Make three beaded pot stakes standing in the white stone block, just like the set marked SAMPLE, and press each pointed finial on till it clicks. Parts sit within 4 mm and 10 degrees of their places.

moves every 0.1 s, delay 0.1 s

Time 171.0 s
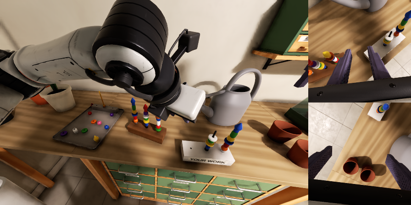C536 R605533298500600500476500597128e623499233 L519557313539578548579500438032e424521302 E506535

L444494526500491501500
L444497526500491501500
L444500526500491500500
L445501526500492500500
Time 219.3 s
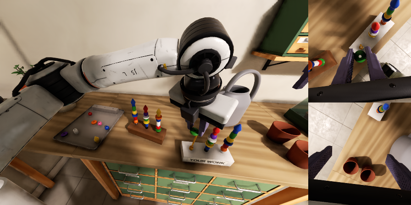C536 R605534298500600500476500597128e624500233 L536570307527593526569500428027e447527305 E506535

L513502508
L507503505
L502505502
L500506500
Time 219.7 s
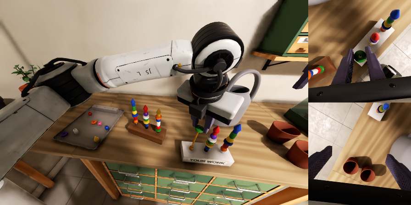C536 R605535298500600500476500597128e624500233 L541571311527593526569500428027e451527304 E506535

L500507500
L499507501
L498505502
L498504503
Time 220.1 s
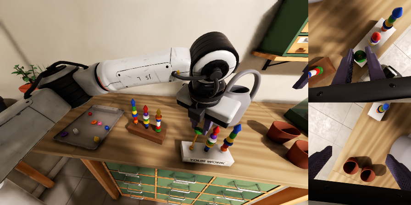C536 R605535298500600500476500597128e624500233 L541574311527593526569500428027e451529305 E506535

L499505502
L500509501
L500514500
L500521500
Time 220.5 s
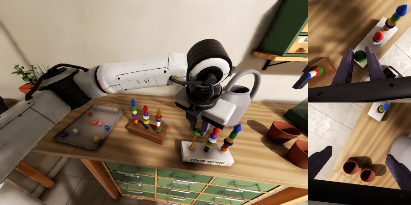C536 R605535298500600500476500597128e624500233 L541576312527593526569500428027e450530305 E506535

L500527500
L500529500
L500528500
L500526500
